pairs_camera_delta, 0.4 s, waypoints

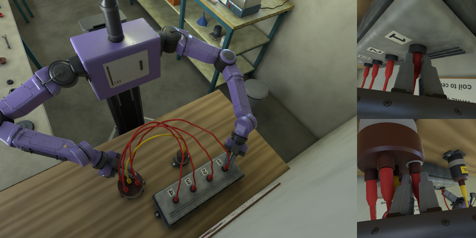R -209 225 846, 65 47 59, 14 -84 52, 14. L 224 212 919, -34 91 24, 91 38 -17, 14. Base. Camera 988, 7 -53 -85

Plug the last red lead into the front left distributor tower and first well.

R: position x=+0 y=+3 z=+3 rotation rx=-0.6 ry=+0.4 rz=+0.4 grip=-14 | L: position x=+0 y=+1 z=-1 rotation rx=+0.6 ry=+0.1 rz=+0.1 grip=-14 | base forward=+0 left=+0 turn_left=+0.1
